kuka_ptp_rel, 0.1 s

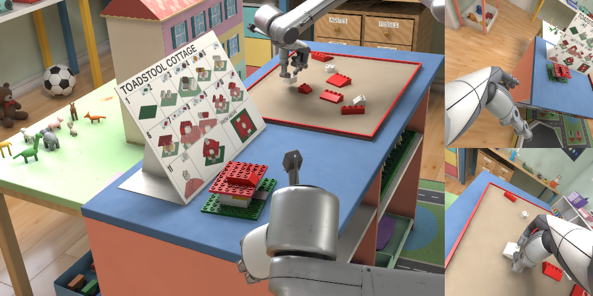R joints 49 95 -70 103 82 -101 166, 432 -678 54, 3 -5 -100, -82 -58 0, 8, tips 17 33 122, 18 67 124, 7 49 69, -11 46 61. L joints 51 69 -41 75 -62 81 -157, 603 298 176, -53 -63 -57, -83 25 50, 104, tips 9 10 133, 25 -112 135, 6 -113 135, -11 -113 131. Torso joints 591. Base. Camera 719 974 716, -3 -88 -48, -100 7 -7

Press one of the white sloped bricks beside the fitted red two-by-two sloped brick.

R: PTP_REL {A1 0.93, A2 1.20, A3 0.83, A4 2.89, A5 -0.24, A6 -1.24, A7 -0.88}
R: GRIP(0.0)
